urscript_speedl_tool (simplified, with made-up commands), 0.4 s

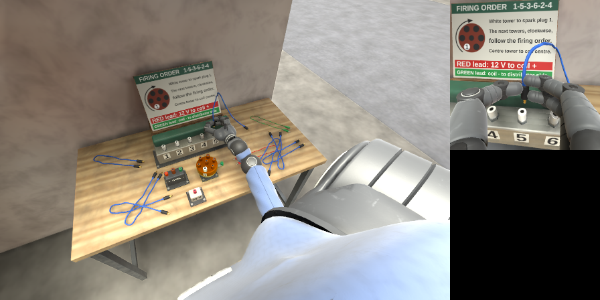R -62 722 806, -47 17 87, 88 7 46, 4, tips 0 -15 158, 15 6 161, -15 15 160. Base. Head -38 50. Camera 900, 0 77 64, 100 0 0

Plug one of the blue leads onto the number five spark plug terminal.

speedl(in_tool([-0.027, -0.008, 0.009, 0.03, 0.03, -0.01]), a=5)
rq_move(255)
set_thumb([0.000, 0.000, 0.000])
set_index([0.000, 0.000, 0.000])
set_middle([0.000, 0.000, 0.000])
set_base([0.000, 0.000, 0.000])
set_head([0.00, 0.00])
